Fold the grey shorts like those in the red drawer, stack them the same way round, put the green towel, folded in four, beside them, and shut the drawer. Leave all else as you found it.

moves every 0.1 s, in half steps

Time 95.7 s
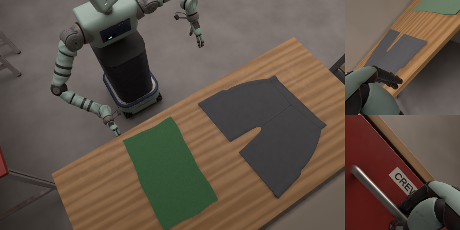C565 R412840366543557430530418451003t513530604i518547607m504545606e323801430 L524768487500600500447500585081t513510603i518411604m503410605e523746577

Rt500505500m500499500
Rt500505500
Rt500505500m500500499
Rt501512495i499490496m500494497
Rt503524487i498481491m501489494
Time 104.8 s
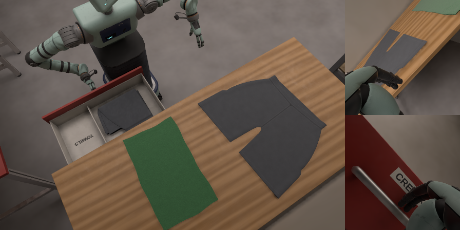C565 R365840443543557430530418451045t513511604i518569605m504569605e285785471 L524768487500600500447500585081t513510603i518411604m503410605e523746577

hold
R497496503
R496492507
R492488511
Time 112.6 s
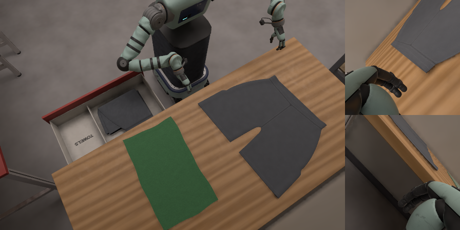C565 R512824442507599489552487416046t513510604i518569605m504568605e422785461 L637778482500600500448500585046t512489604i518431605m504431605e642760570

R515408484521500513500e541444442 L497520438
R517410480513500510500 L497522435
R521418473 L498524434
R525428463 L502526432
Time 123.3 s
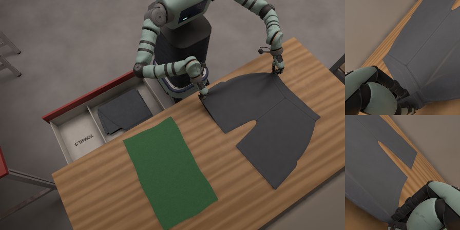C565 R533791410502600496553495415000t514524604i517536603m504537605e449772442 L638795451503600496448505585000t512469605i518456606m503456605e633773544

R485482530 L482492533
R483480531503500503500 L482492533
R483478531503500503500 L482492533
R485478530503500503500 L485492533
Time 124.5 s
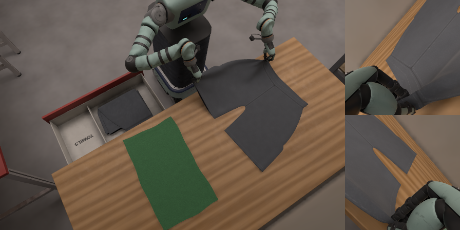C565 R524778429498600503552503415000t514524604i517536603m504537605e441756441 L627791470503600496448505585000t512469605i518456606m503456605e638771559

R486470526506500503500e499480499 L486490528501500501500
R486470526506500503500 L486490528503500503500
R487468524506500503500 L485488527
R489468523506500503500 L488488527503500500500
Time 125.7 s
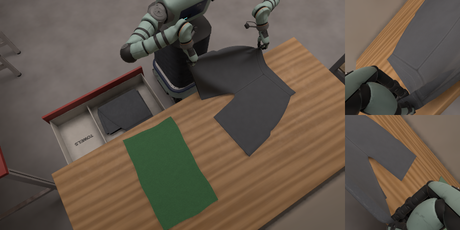C565 R517758441492599514551516416000t514524604i517536603m504537605e439736443 L618785486498600504448496585000t512469605i518456606m503456605e642761568

R501470496 L499486504501500501500
R507472487 L500488500
R511474480e524504490 L501490496
R514478477497500497500 L503492494
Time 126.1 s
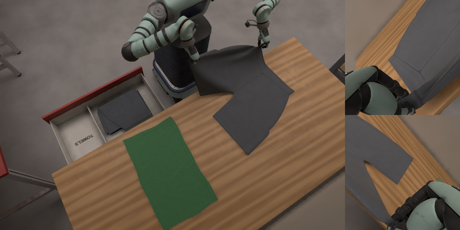C565 R519752439491599514551517416000t514524604i517536603m504537605e442734442 L619783486497600504448495585000t512469605i518456606m503456605e642760567

R514484477 L504492496
R511486480496498499500 L503492497
R508490486 L501494496
R504492493499500499500
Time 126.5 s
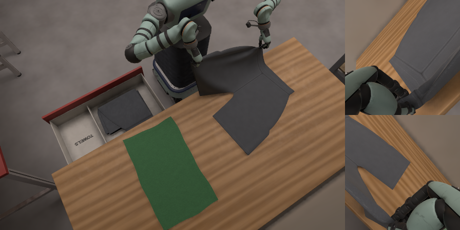C565 R522750434492599512552515416000t514524604i517536603m504537605e446735440 L619782485497600504448495585000t512469605i518456606m503456605e642759566

R500496500
hold
hold
hold
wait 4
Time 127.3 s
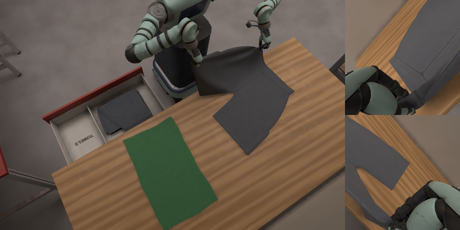C565 R522750433493599512552514416000t514524604i517536603m504537605e446735440 L620782484497600504448495585000t512469605i518456606m503456605e642760566

B504499501
B513498502
B524496504
B535494507
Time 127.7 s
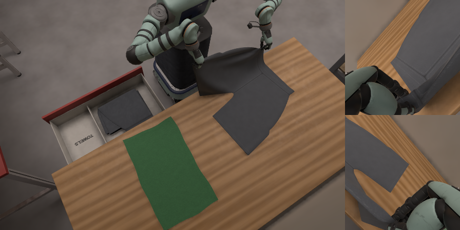C565 R525749429493599511553514416000t514524604i517536603m504537605e449736435 L622781481497600504447495585000t512469605i518456606m503456605e644760561

L503502494 B544492509
B550491510
B554491510
B555491510
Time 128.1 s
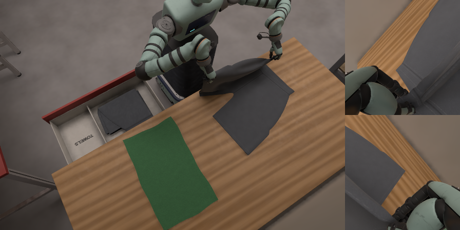C565 R538750408492599512555514418000t514524604i517536603m504537605e461736413 L633782463497600504445495583000t512469605i518456606m503456605e653760545

B552491510
B547492509
B540493508
B530494506
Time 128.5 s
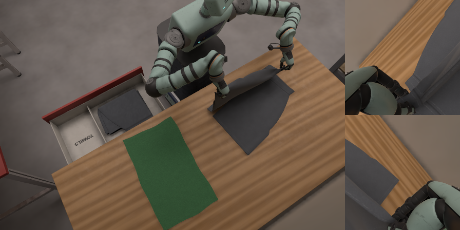C565 R551750389492599512557514419000t514524604i517536603m504537605e474735392 L645782447497600504442495581000t512469605i518456606m503456605e661759530

B519496504
hold
hold
hold
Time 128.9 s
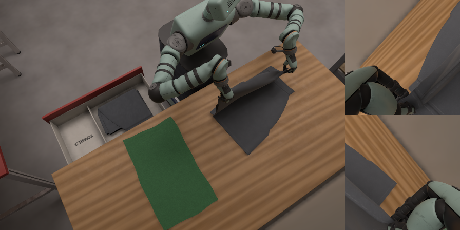C565 R553750386492599511558514420000t514524604i517536603m504537605e476735387 L647782444497600504442495581000t512469605i518456606m503456605e663759527

hold
hold
R501500496500500500500
hold
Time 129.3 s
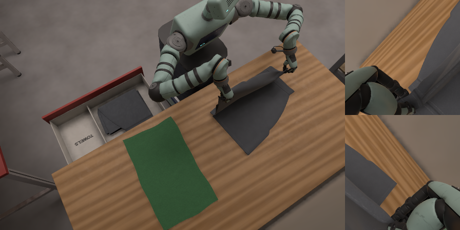C565 R553750385492599512558514420000t514524604i517536603m504537605e477735387 L647782443497600504442495581000t512469605i518456606m503456605e663760526

hold
hold
hold
hold
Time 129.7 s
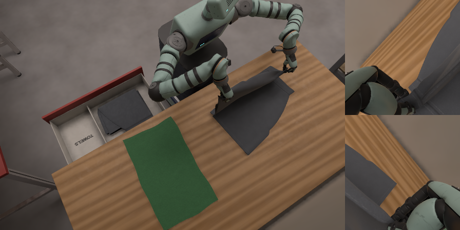C565 R553750386492599511558514420000t514524604i517536603m504537605e477735387 L647782444497600504442495581000t512469605i518456606m503456605e663760526

hold
hold
hold
hold
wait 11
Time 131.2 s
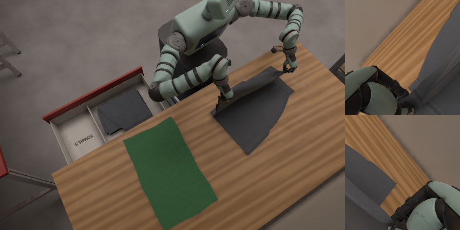C565 R553750386492599511558514420000t514524604i517536603m504537605e477735387 L647782444497600504442495581000t512469605i518456606m503456605e663760526

R503500497 L500498500
R508502489 L501500499501500501500
R514506480 L503502497
R518510476 L501502496501500501500
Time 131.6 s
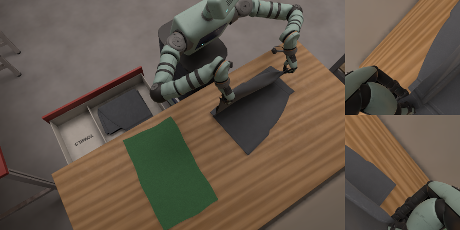C565 R555751383492599512558514420000t514524604i517536603m504537605e479737387 L647783443496600505442494581000t512469605i518456606m503456605e663760526

R521514470 L503504494504500501500
R525516466 L504506493504500501500
R527520464 L504508493503500503500
R528522466e535540493 L506508494503498503500
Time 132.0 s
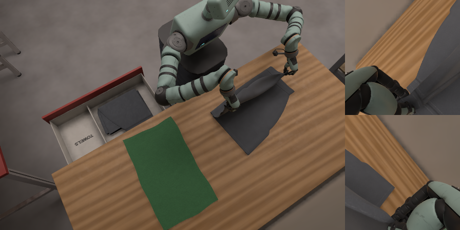C565 R561756375492599512558515420000t514524604i517536603m504537605e484742385 L648785441494600508442490581000t512469605i518456606m503456605e663761524

R527522467 L506508494503498503500
R525524469 L504508493503500503500
R524526470 L503508494504500501500
R522526472 L503508494504500501500
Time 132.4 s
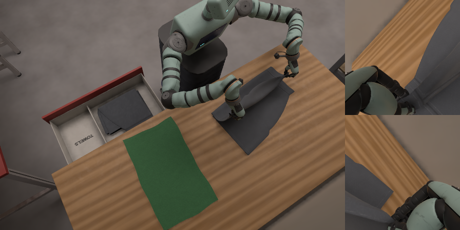C565 R567762368492599512558515420000t514524604i517536603m504537605e491749384 L650787440492599511441487580000t512469605i518456606m503456605e663762522

R522526472 L504508493504500504500
R522528472 L504508493504500504500
R521532473 L503508494503500503500
R522534474e530538504 L504508496503500503500
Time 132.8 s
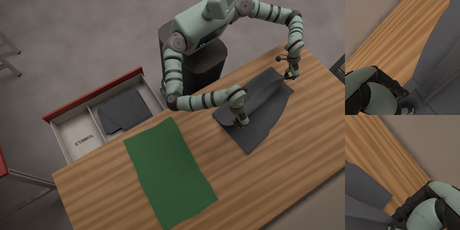C565 R573769361492599512558515420000t514524604i517536603m504537605e496755384 L651790438489598514442482579000t512469605i518456606m503456605e662763519

R521534476 L504510496504500501500
R521536476 L503510494504500501500
R518538476 L503510494504500504500
R517538477 L504512496504500504500
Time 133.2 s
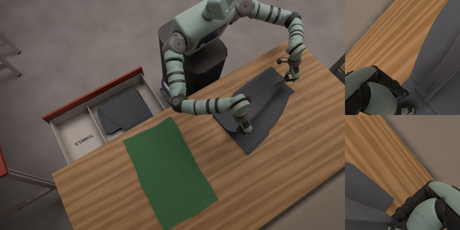C565 R578778355492599512558515420000t514524604i517536603m504537605e502761385 L652793436487598518442478579000t512468605i518456606m503456605e662765517

R517538480 L503512497503500503500
R515538481 L503512497504500501500
R514540483 L503514494504500501500
R514540483 L503514494503500503500
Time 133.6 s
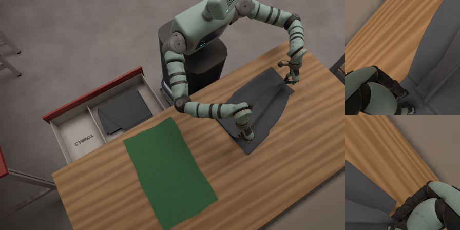C565 R582787350492599512558514420000t514524604i517536603m504537605e505766387 L653797435485597521443474578000t512468605i518456606m503457605e661766515

R513542484 L503516497504500504500
R511542486499498499500 L503516497
R510538487 L503514497503500503500
R506530491 L501510499
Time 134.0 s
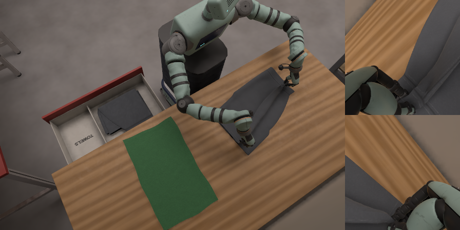C565 R585797346492599511559514420000t514524604i517536603m504537605e508770388 L654801434482596524444470577000t512468605i518456606m503457605e660768514

R503522494 L500506500503500500500
R503516497 L500504500
hold
hold
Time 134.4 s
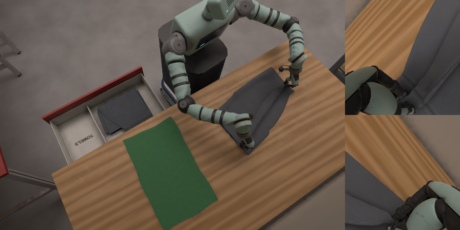C565 R586802345492599511559514420000t514524604i517536603m504537605e509772389 L654803434482595525444469577000t512468605i518456606m503457605e660769513

R499496501
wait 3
R500498500t503533484i497482488m501491493 L499498499t505464479i497524487m501512493
R501500499t501520493i499497497m500503498 L499500499t503480491i499509495m501501498
R501502499t499500500i501520504m500517502 L500500500t501505499i500488500m500487500
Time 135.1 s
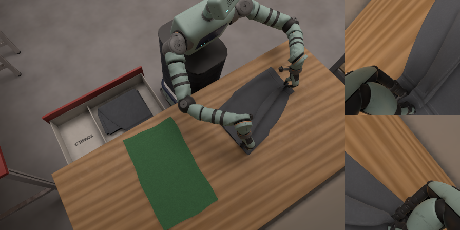C565 R586802344492599511559514420000t514525604i517537603m504538604e510772389 L654803433482595525444469577000t513468605i518456606m505456606e660769513

R501500499t499489501i501529503m500526503 L501498499t500518500i499480500m499483500
R500498500t499484501i501526500m500522500 Lt500522500i499480499m499484499
Rt499487501m500515499 Lt499519500i499485499m499487500
Ri500505499 Lt500508499i500494499m500493500
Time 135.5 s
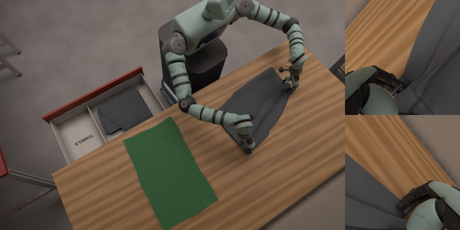C565 R586803344492599511559514420037t513514604i518565605m503563605e510772389 L654803433482595525444469577037t513486605i517435605m503438605e660769513

Rt500499500 Lt500501500i500499500
hold
hold
hold
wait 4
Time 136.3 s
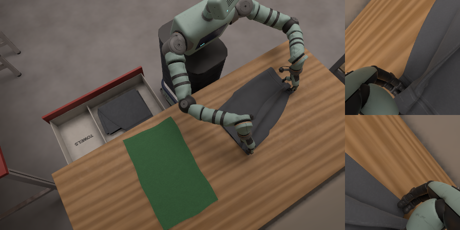C565 R586803344492599511559514420040t513513604i518566605m503566605e510772389 L654803433482595525444469577040t513487605i517434605m504434605e660769513

R499498501499500499500 L497498503496500499500
R499498504494498497500 L497498503491502494500
R500498506491498494500 L496498501489504492500
R501498504490498493500 L496498499486504489500e494524511
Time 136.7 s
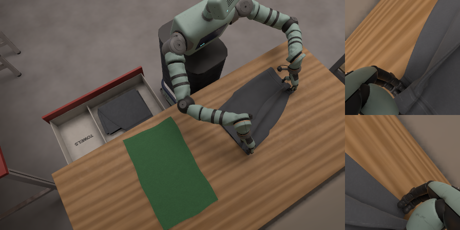C565 R587803344495600506560508420040t513513604i518566605m503566605e509773389 L654803433487597518444478580040t513487605i517434605m504434605e660771515

R503498506487496490500 L496498496480504486500
R506498506486494489500 L496498493477506486500
R506500506489494489500 L497498492479508487500
R507498504489494489500 L497498489482508487500
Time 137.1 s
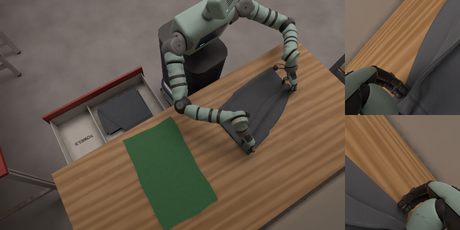C565 R589803344503600497563496423040t513513604i518566605m503566605e505776390 L654804430498600503447496585040t513487605i517434605m504434605e659776519

R510498504487494490500 L497496483482508487500
R514496503487494490500 L497496480480510489500
R518496501489494489500 L497496475482512490500
R520494500489494489500 L498496467483512492500
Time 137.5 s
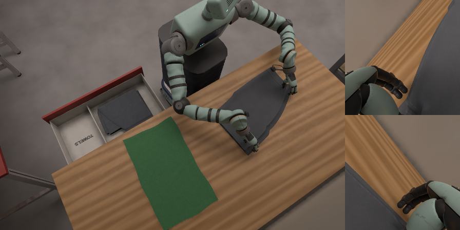C565 R593803344511599487566483427040t513513604i518566605m503566605e503779391 L654804424506599489454512588040t513487605i517434605m504434605e657781521

R521494498490494490500 L497494463484512493500
R523496500491496492500 L497494463487512493500
R521496501493496493500 L497494466491510494500
R520496500494496494500 L495496468494508497500
